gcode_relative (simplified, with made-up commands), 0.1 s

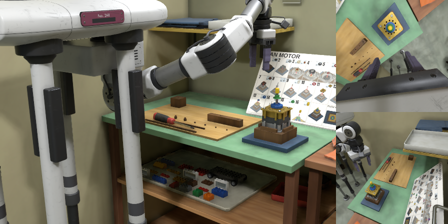R 607 -284 1064, -1 0 -100, -48 -88 1, 70. Base. Camera -696 -983 1309, 73 62 -27, 64 -77 -2

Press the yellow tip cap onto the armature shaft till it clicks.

M2
